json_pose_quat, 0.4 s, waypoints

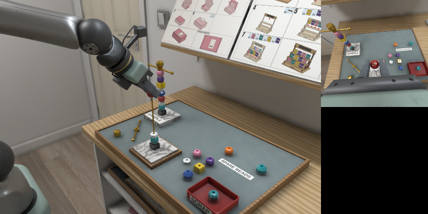R 441 -205 225, 64 0 -77, -1 -100 0, 26. Camera 30 -779 525, 54 71 -44, 78 -62 -4
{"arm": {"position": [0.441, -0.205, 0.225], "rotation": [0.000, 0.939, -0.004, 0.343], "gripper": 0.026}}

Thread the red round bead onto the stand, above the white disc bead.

{"arm": {"position": [0.441, -0.205, 0.155], "rotation": [0.002, 0.940, -0.003, 0.341], "gripper": 0.000}}
